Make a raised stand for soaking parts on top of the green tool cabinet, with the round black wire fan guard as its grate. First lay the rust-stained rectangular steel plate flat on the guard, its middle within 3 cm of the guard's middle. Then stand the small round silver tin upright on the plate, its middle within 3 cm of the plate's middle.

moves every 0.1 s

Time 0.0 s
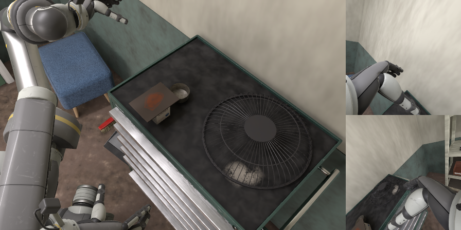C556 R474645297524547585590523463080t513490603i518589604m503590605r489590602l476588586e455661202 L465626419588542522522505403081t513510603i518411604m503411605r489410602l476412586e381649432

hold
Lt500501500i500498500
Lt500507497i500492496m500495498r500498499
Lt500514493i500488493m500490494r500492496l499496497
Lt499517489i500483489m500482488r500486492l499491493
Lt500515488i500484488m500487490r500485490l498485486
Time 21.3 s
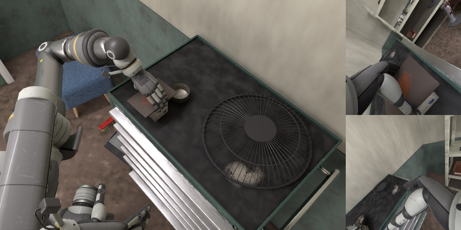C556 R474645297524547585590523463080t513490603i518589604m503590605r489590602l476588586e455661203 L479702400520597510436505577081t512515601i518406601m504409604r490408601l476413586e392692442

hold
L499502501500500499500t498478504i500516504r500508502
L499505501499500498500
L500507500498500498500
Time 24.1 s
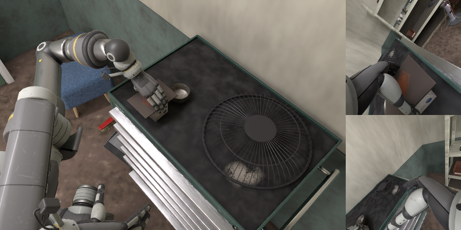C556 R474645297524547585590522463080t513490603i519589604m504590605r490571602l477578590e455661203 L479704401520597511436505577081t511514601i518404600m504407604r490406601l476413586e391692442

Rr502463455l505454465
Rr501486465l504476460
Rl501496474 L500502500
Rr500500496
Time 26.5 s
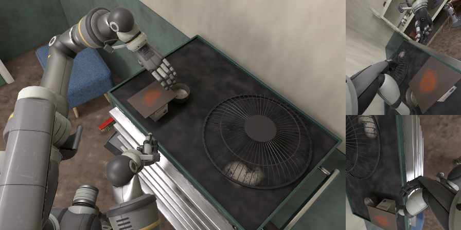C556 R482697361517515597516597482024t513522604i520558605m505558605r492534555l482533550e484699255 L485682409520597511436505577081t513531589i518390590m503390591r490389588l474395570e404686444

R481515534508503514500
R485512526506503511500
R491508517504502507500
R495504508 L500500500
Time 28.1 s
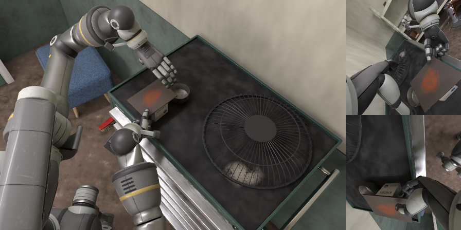C556 R478702386519508598499600492019t513524604i520556606m505556605r492534556l483533550e485695273 L485681409520597511436505577081t513531589i518390590m503390591r490389588l474395570e405686444

hold
hold
hold
R499500501t500502500i500497499m500499500e501495500
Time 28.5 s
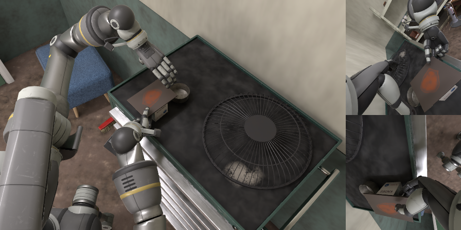C556 R478702386519508598499600492020t513523604i520556606m505556605r492534556l483533550e485694274 L485681409520597511436505577081t513531589i518390590m503390591r490389588l474395570e405686444

Rt500505500i500494499m500496500e501491500
R499500500i500494500
Rt500505500m500496500
Rt500504500i500496500m500495500
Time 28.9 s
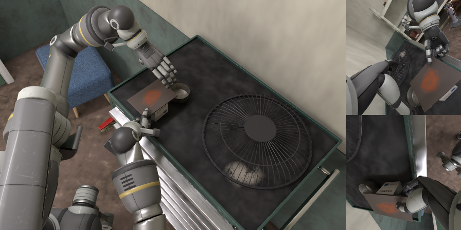C556 R478702386519508598499600492010t513528604i520550606m505551605r492534556l483533550e485692273 L485681409520597511436505577081t513531589i518390590m503390591r490389588l474395570e405686444

Rt500504500i500494500
Rt500504500m500495500
Rt500504500i500494500m500495500
Rt500505500i500498499m500495500
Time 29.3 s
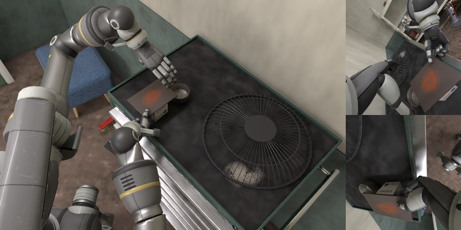C556 R478702386519508598499600492002t513531605i521546606m505546605r492534556l483533550e485692273 L485681409520597511436505577081t513531589i518390590m503390591r490389588l474395570e405686444

Rt500501500i499497499m500499500
R500500501t501514494i497491496m499495496r500500498l500500499
Rt503527486i496486493m499489493l500500498
Rt505535479i496483491m499486491r500500497
Rl500500498
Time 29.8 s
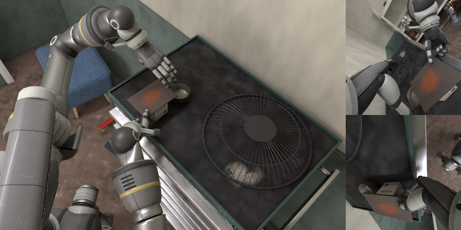C556 R478702387519508598499600492000t512533604i518543606m506544604r492534554l482533548e485692273 L485681409520597511436505577081t513531589i518390590m503390591r490389588l474395570e405686444

R500499500t505534480i497482491r500500498l501500498
R500497500t505533481m499486492r500500498e501490499
R500494500r500500498l501500498e502486498
R500492500502500500500e501487497
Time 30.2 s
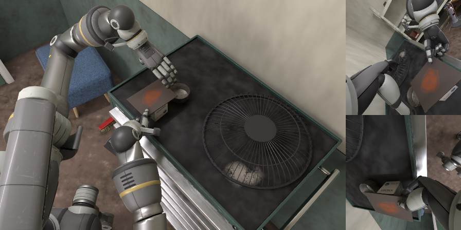C556 R478701387519508598499600492000t513534604i520545606m505544604r492534551l483533546e486689273 L485681409520597511436505577081t513531589i518390590m503390591r490389588l474395570e405686444

R500491500503500499500i495480490m499485492r500500498l500500498e501490496
R500490499504500499500e501490495
R500490499505500499500e501491495
R500490499505500499500m499487492r500501498l500501499e501491495
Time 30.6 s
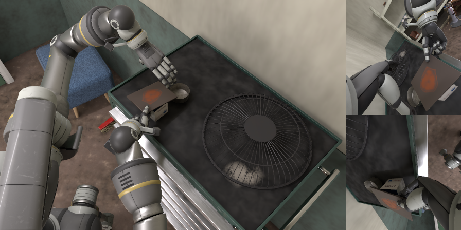C556 R478697387519503598499600497000t513533604i520544606m505544604r492533550l482533544e486685271 L485681409520597511436505577081t513531589i518390590m503390591r490389588l474395570e405686444

R500492500e500490497
R500495500e500489498
Re500492498
R500499500
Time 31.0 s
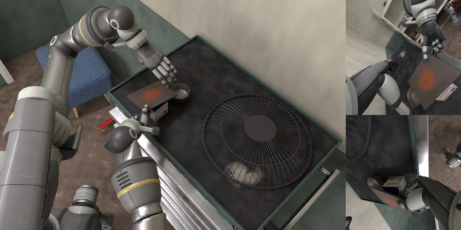C556 R478695387519501598500600499000t513533604i520544606m506544604r492534548l482534544e486680270 L485681409520597511436505576081t513531589i518390590m503390591r490389588l474395570e405686444

hold
Rr500501499l500501499
hold
hold
R500495500503500499500e500497497
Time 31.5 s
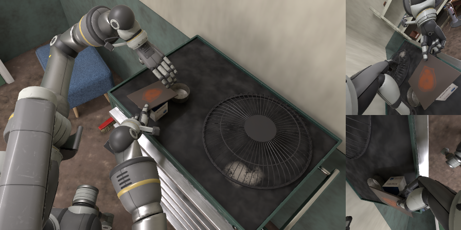C556 R478695387519501598500600499000t513533604i520544606m506544604r492535547l482535543e486680270 L485681409520597511436505577081t513531589i518390590m503390591r490389588l474395570e405686444

R500490500505500499500r499501499e500494495
R500488499506500499500e500492495
R500490499505500499500e500493495
R500494500504500499500e500496498
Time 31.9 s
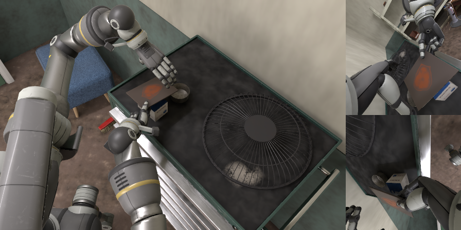C556 R478691386519495598501600505000t513533604i520544606m506544604r491536547l482535543e486676269 L485681409520597511436505577081t513531589i518390590m503390591r490389588l474395570e405686444

Re500499499
R500498500
hold
hold
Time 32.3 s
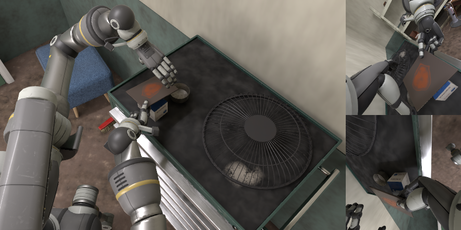C556 R478690387519493598502600507000t513533604i520544606m506544604r491536547l482535543e486676268 L485681409520597511436505577081t513531589i518390590m503390591r490389588l474395570e405686444

hold
R506499498501502500500
R514499495500503500500
R524499492500505500500
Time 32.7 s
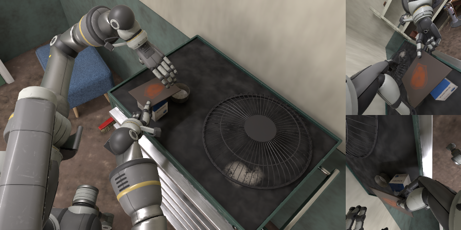C556 R481690386521494598501600506000t513533604i520544606m506544604r491536547l482535543e486676267 L485681409520597511436505577081t513531589i518390590m503390591r490389588l474395570e405686444

R531498490500507501500
R536498489499508501500
R539498488499509500500e499495491
R540498488499509500500
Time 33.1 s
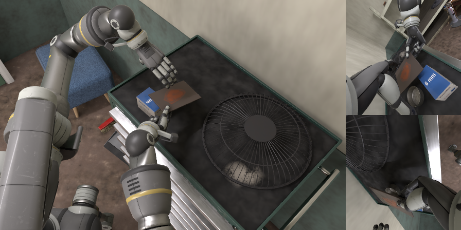C556 R497690381533496594501600504000t513533604i520544606m506544604r491536547l482535543e486675263 L485681409520597511436505577081t513531589i518390590m503390591r490389588l474395570e405686444

R539497488499509501500
R540498488500509501500
R540498488500509500500
R539498488499509500500
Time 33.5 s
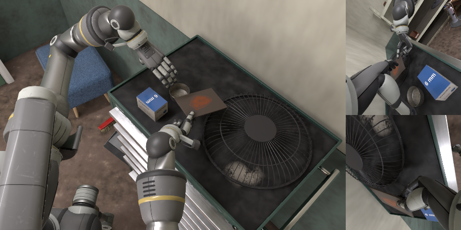C556 R515689375545498589500600502000t513533604i520544606m506545604r491536547l482535543e486675261 L485681409520597511436505577081t513531589i518390590m503390591r490389588l474395570e405685444

R539497488499509500500e500494500
R539498488499509501500
R540498488499509501500
R539497488499509500500
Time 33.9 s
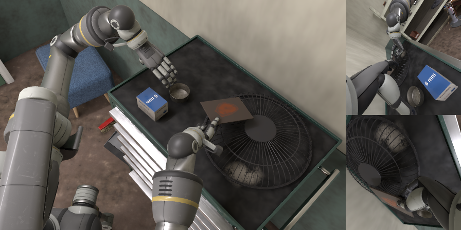C556 R533689369557502582498600499000t513533604i520544606m506544604r491536547l482535543e486673261 L485681409520597511436505577081t513531589i518390590m503390591r490389588l474395570e405686444

R539497488499509500500
R540498488499509500500
R538499489499509500500
R530502491498507502500
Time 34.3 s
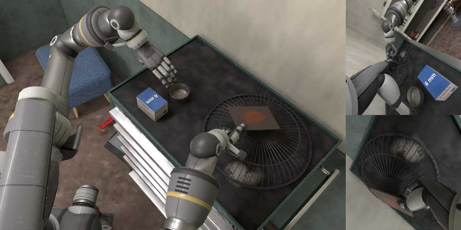C556 R551689364568505573496600497000t513533604i520544606m506545604r491536547l482535543e486673266 L485681409520597511436505576081t513531589i518390590m503390591r490389588l474395570e405686444

R522504493496505504500
R512507496495503505500
R503508498495502505500
R499508499495501504500
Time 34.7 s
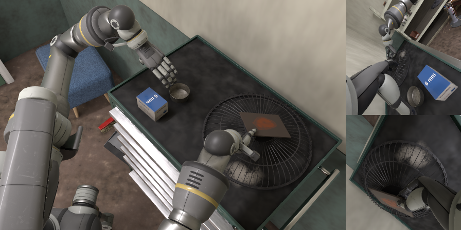C556 R557692361571516569488599490000t513533604i520543606m506544604r491536547l482535543e485673272 L485681409520597511436505577081t513531589i518390590m503390591r490389588l474395570e405686444

R499508500495500504500
R500507500495500504500
R500506500496500504500
R499503500
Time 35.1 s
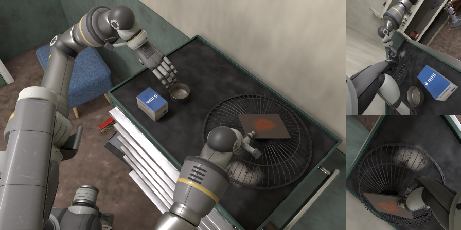C556 R557696361569525568482597483000t512533604i520543606m506544604r491536547l482535543e485672276 L485681409520597511436505577081t513531589i518390590m503390591r490389588l474395570e405686444

hold
hold
hold
R500500500499500501500t502518492i497490496m499493497
R500500500498500502500t500499500i500499500m500499500
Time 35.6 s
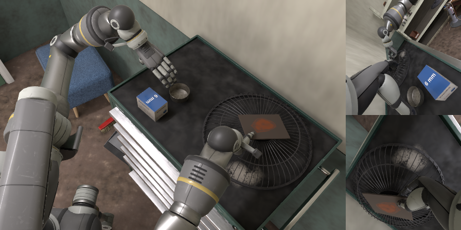C556 R557696361569526567481596482000t512533604i520544606m506545605r491536547l482535543e485672276 L485681409520597511436505577081t513531589i518390590m503390591r490389588l474395570e405686444

R500498501495499504500i500501500m500501500
R501498500493500507500
R500498500491500508500t500500499i500500499m500501499
R498499499490500509500t500500499i500503500
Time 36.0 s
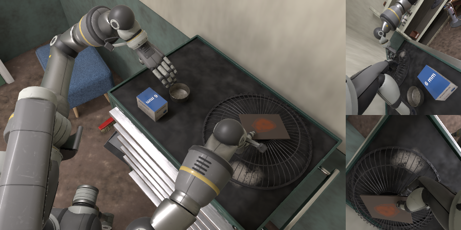C556 R557696361566539564472592473002t513530605i520545606m506546605r491536547l482535543e483670285 L485681409520597511436505576081t513531589i518390590m503390591r490389588l474395570e405686444

R495500496491500509500t500497499i500506499m500505500
R492500493492500508500t500496500i500510499r500500501l500499501
R491501490493500507500i500507496r500498505l500498505
R490501490495500505500t500499500i500507496m499501500r500499504l500499503
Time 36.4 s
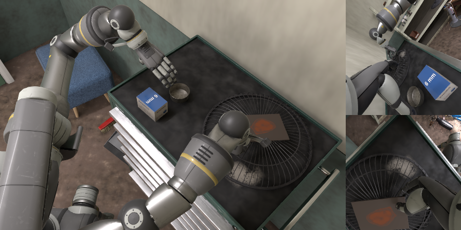C556 R554697358560555559461584462013t513527604i520553605m506552605r491535548l482534544e480668292 L485681409520597511436505577081t513531589i518390590m503390591r490389588l474395570e405686444

R489500489497501503500i500502499r500499506l501498503
R489499489498501502500t500501500i500498501l501499502
R492500491i500496502r500499504l501499502
R495501495r500500502
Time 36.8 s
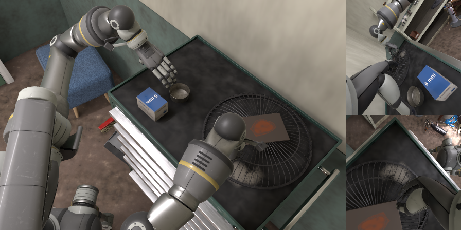C556 R550697354558558557458581459013t513527604i520553604m505552605r491534554l482532548e482667284 L485681409520597511436505577081t513531589i518390590m503390591r490389588l474395570e405686444

R497501497l500500501
Rr500500501l500500501
Rl500500501
hold
R500499500l500501501 L501500500
